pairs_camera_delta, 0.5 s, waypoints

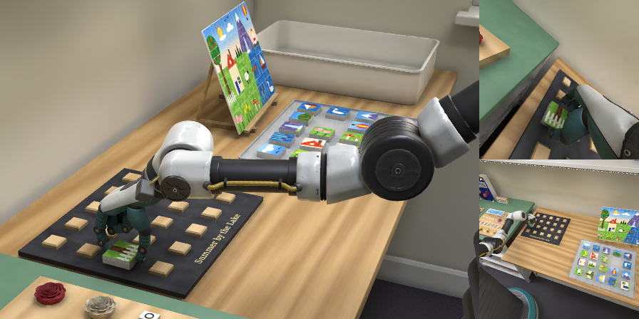R -190 148 1222, -5 91 42, -93 -19 31, 29, tips 15 17 125, 15 77 125, 6 45 63, -10 43 56, -22 42 51. Base. Camera 686, 3 -91 -42

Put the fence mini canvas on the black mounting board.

position x=+0 y=+6 z=+3 rotation rx=+0.0 ry=+0.0 rz=+0.1 grip=+7 thumb thumb_x=+0 thumb_y=-5 thumb_z=+0 index index_x=+0 index_y=+5 index_z=+0 middle middle_x=+0 middle_y=+0 middle_z=+1 ring ring_x=+0 ring_y=+0 ring_z=+0 little little_x=+0 little_y=+0 little_z=+0 | base forward=+0 left=+0 turn_left=+0.0
